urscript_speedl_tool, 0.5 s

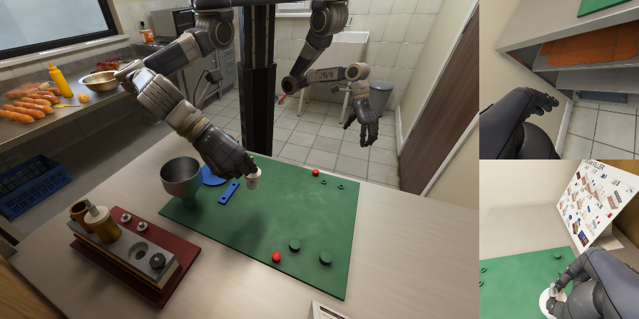R 7 325 377, 48 82 30, 52 1 -85, 2, tips 16 33 124, 17 57 126, 6 45 63, -10 43 56, -22 42 51. L 433 489 734, -2 100 9, -26 -9 96, 96, tips 15 12 123, 21 -106 124, 4 -106 125, -13 -107 122, -28 -104 102. Base. Camera 1321, -3 63 78, 100 6 0

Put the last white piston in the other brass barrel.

speedl(in_tool([-0.050, -0.053, -0.185, -0.19, 0.00, 0.24]), a=5) # right
rq_move(254) # right
set_thumb([0.000, 0.000, 0.000]) # right
set_index([0.000, 0.000, 0.000]) # right
set_middle([0.000, 0.000, 0.000]) # right
set_ring([0.000, 0.000, 0.000]) # right
set_little([0.000, 0.000, 0.000]) # right
speedl(in_tool([0.000, 0.000, 0.000, 0.00, 0.00, 0.00]), a=5) # left
rq_move(0) # left
set_thumb([0.000, 0.000, 0.000]) # left
set_index([0.000, 0.000, 0.000]) # left
set_middle([0.000, 0.000, 0.000]) # left
set_ring([0.000, 0.000, 0.000]) # left
set_little([0.000, 0.000, 0.000]) # left
set_base([0.000, 0.000, 0.000])
